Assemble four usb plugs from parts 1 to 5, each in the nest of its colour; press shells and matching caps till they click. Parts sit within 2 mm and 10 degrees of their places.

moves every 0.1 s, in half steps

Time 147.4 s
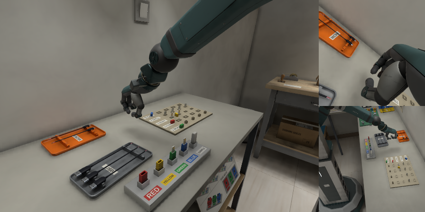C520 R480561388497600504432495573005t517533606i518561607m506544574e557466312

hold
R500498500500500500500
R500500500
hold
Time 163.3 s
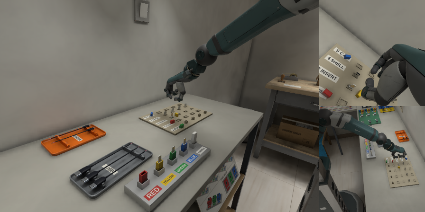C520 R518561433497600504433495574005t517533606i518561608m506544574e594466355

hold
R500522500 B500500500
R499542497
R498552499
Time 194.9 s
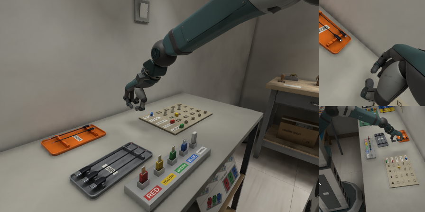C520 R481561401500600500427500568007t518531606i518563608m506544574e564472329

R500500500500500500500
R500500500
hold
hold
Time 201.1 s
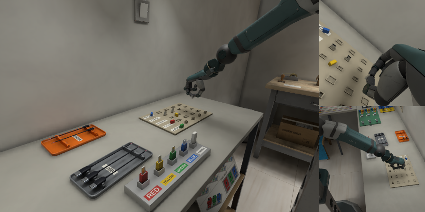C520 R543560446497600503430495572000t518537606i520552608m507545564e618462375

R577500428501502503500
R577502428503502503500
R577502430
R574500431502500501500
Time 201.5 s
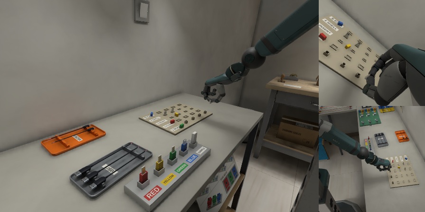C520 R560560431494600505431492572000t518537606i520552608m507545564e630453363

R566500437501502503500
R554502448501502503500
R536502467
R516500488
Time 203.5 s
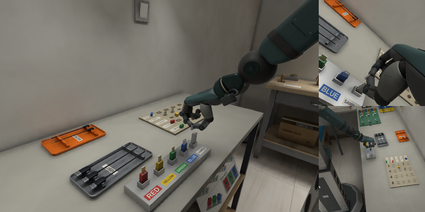C520 R525560368493600506429491569000t518537606i520552608m507545564e600449306

B552501507
B543500505
B534500502
B523500502
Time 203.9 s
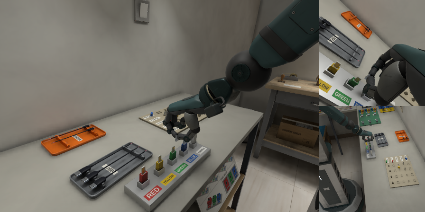C520 R514560353493600506428491569000t518537606i520552608m507545564e588449291

B512500502
hold
hold
hold
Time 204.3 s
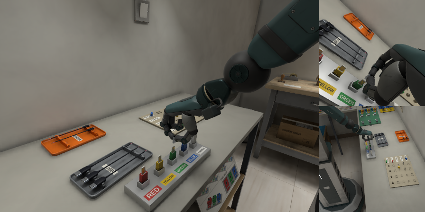C520 R513560351493600506428491568000t518537606i520552608m507545564e586449288

hold
hold
hold
R498506506
R499514510498502499500
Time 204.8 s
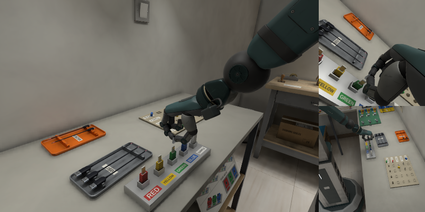C520 R513561351493600506428490568000t518537606i520552608m507545564e585449289

R499516508
R499512504
R500506500
hold
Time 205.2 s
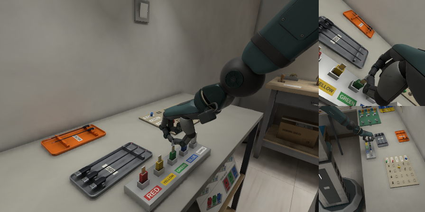C520 R512564353493600505428491569000t518537606i520552608m507545564e584450291

hold
hold
R500502500502500501500
R500504500502498501500
R500506500
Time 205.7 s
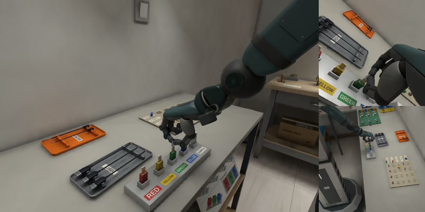C520 R512564353493600506428490569000t518537606i520552608m507545564e583450291

R499506502500500500500
R499508502
R500508500
hold
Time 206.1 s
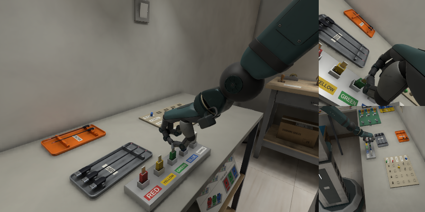C520 R512566353493600506428491569000t518537606i520552608m507545564e582450292

hold
hold
R501504498
R501508498
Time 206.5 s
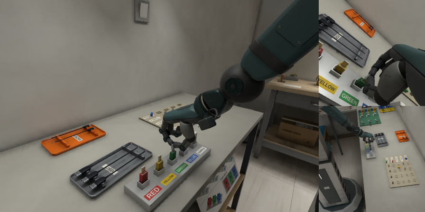C520 R512566352493600506428490569000t518537606i520552608m507545564e582450292

R501510498
R501510498
R501510498
R500508500
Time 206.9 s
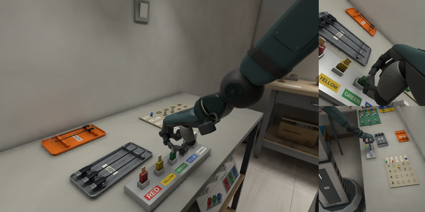C520 R513568352493600506428490569000t518537606i520552608m507545564e581451293

R500506500
R500506500
hold
hold
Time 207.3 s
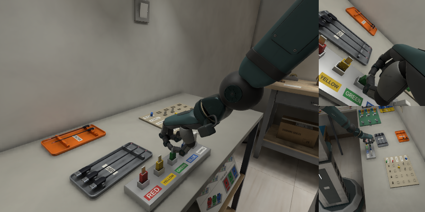C520 R513569352493600506428490569000t518537606i520552607m507545564e580451294

hold
hold
hold
hold
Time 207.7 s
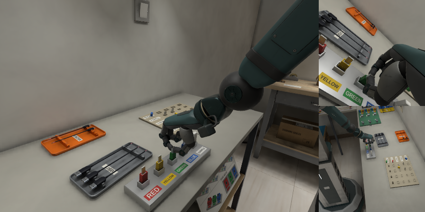C520 R513569352493600506428490569000t518537606i520552607m507545564e580451294

hold
hold
Rt501501500i500498499
Rt500501500i500499500
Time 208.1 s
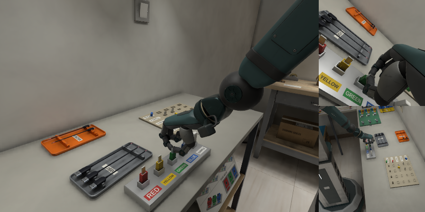C520 R513569352493600506428490569000t518537606i519552607m507545564e580451294

Rt500498500i500502500
Rt500496501i500504500
Rt500496501
Rt500498500i500505500m500500501
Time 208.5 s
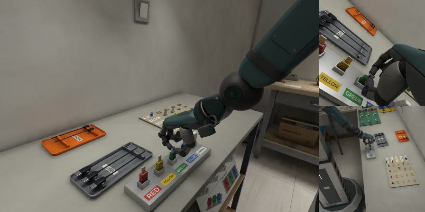C520 R513569352493600506428490569003t518533607i519556608m507545564e580451294

Rt500501499i499504500m500499505
Rm500500506
R500496500t500501500m500500506
R500490500m500500505
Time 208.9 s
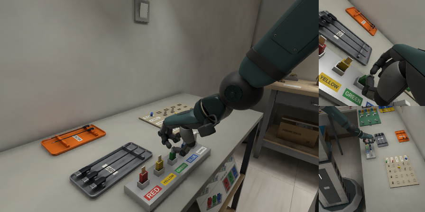C520 R513569352493600506428490569003t518534606i518560608m507544571e580451294

R500486500m500500502
R503486499m500500502
R503488499
hold
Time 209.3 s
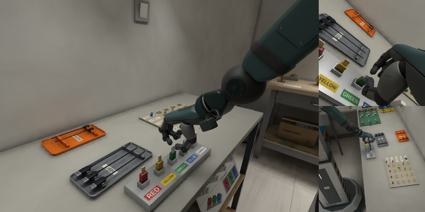C520 R513566352493600506428490569003t518534606i518560608m507544574e582450292

hold
hold
Rt500505500i500495500
hold
Ri501495500
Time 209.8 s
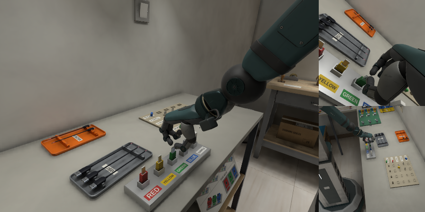C520 R513566352493600506428490569000t518537606i519556608m507544574e582450292

Ri501495500
Rt500501500
Rt500503500i500497500
Rt500504500
Rt500500499i500498499
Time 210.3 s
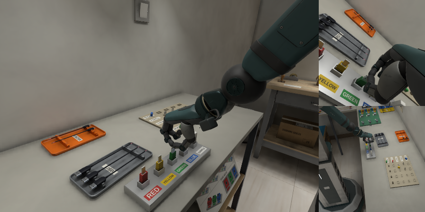C520 R513566352493600506428490569000t518540607i519552609m507544574e582450292

R500502500t500501498i500497498m500499498
R500508500m500500497
R501516498t500502499m500500497
R501520498i500498499m500500497
